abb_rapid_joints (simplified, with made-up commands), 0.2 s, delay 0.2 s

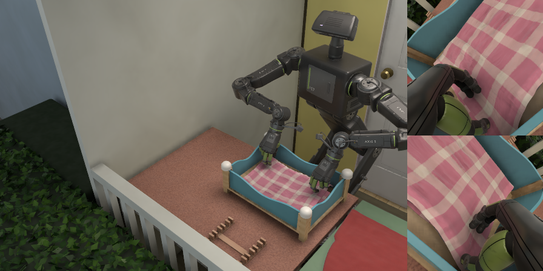R joints 73 15 -90 107 46 -87 70, 417 33 87, -13 -15 -98, 92 34 -17, 43, tips 15 18 124, 24 76 125, 7 76 125, -10 40 65, -22 40 57. L joints 70 79 -89 130 52 -64 60, 376 298 90, -18 0 -98, -98 0 18, 43, tips 15 -18 124, 24 -75 125, 6 -76 125, -10 -41 64, -21 -39 59. Torso joints 412. Base. Camera 1439 1123 1281, -42 -70 -58, -83 56 -6
T_ROB_R: MoveAbsJ [73.0,15.1,-89.5,107.0,45.7,-86.6,69.5], v10, fine, tool0;
T_ROB_R: g_MoveTo 42.7;
T_ROB_R: Set_thumb [14.8,18.0,124.1];
T_ROB_R: Set_index [23.7,75.6,125.1];
T_ROB_R: Set_middle [6.6,75.9,125.0];
T_ROB_R: Set_ring [-10.0,40.0,65.3];
T_ROB_R: Set_little [-21.7,40.0,56.8];
T_ROB_L: MoveAbsJ [70.2,78.8,-88.6,129.9,51.8,-63.7,60.0], v10, fine, tool0;
T_ROB_L: g_MoveTo 42.9;
T_ROB_L: Set_thumb [15.3,-17.9,124.4];
T_ROB_L: Set_index [23.9,-75.4,125.2];
T_ROB_L: Set_middle [6.1,-76.1,125.3];
T_ROB_L: Set_ring [-9.8,-41.0,63.5];
T_ROB_L: Set_little [-21.2,-38.8,59.0];
Set_torso [412.4];
Set_base [0.0,0.0,0.0];

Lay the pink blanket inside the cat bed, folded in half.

T_ROB_R: MoveAbsJ [77.3,15.6,-85.2,107.7,51.9,-88.4,68.5], v150, fine, tool0;
T_ROB_R: g_MoveTo 42.5;
T_ROB_R: Set_thumb [14.8,17.8,124.0];
T_ROB_R: Set_index [23.4,75.3,125.2];
T_ROB_R: Set_middle [6.7,76.7,125.1];
T_ROB_R: Set_ring [-10.1,40.4,65.6];
T_ROB_R: Set_little [-21.7,40.0,59.1];
T_ROB_L: MoveAbsJ [75.9,79.7,-84.1,130.8,60.8,-69.4,55.8], v150, fine, tool0;
T_ROB_L: g_MoveTo 42.1;
T_ROB_L: Set_thumb [15.4,-18.2,124.5];
T_ROB_L: Set_index [23.5,-75.4,125.1];
T_ROB_L: Set_middle [6.1,-75.8,125.3];
T_ROB_L: Set_ring [-9.8,-41.0,65.5];
T_ROB_L: Set_little [-20.9,-38.8,59.2];
